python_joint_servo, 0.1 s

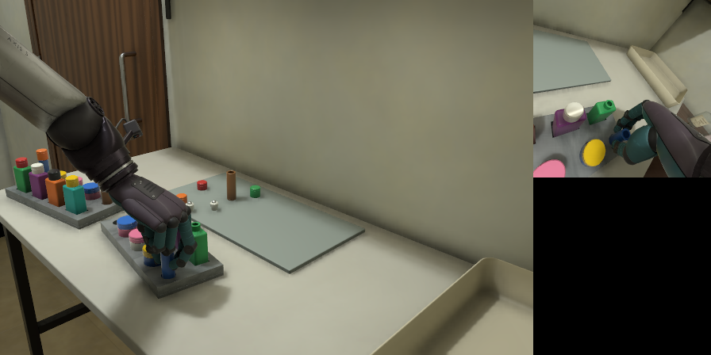R joints -35 8 -27 129 -51 42 111, 409 -46 50, 2 0 -100, 45 -89 0, 12, tips 16 32 124, 24 57 126, 7 59 125, -10 43 56, -22 42 51. Torso joints 632. Base. Camera 32 -572 430, 70 61 -37, 66 -75 1
arm.servo_j([-0.612, 0.136, -0.469, 2.257, -0.885, 0.737, 1.931])
arm.gripper.move(0.012)
arm.move_thumb(0.016, 0.032, 0.124)
arm.move_index(0.024, 0.057, 0.126)
arm.move_middle(0.007, 0.059, 0.125)
arm.move_ring(-0.010, 0.043, 0.056)
arm.move_little(-0.022, 0.042, 0.051)
torso.move(0.632)
base.move(0.000, 0.000, 0.000)

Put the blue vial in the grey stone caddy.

arm.servo_j([-0.612, 0.138, -0.469, 2.258, -0.886, 0.734, 1.934])
arm.gripper.move(0.000)
arm.move_thumb(0.016, 0.046, 0.120)
arm.move_index(0.022, 0.050, 0.123)
arm.move_middle(0.006, 0.055, 0.123)
arm.move_little(-0.021, 0.042, 0.051)
